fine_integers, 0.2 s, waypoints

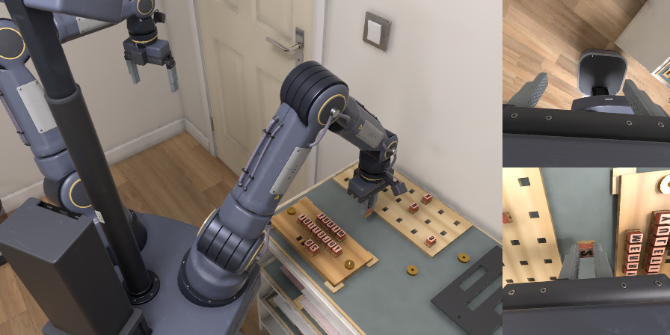R 393 -415 90, 1 -1 -100, -87 50 -1, 19. L 405 186 332, 0 0 -100, 0 -100 0, 110. Base. Camera -423 -508 984, 65 33 -68, 41 -91 -5
39296,-41524,8961,-15704,27199,-168,1884,40518,18577,33212,-31406,0,44,11000,0,0,0

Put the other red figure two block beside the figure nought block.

36109,-36889,9094,-15716,27220,-82,0,40504,18601,33212,-31410,0,17,11000,-3,2,2
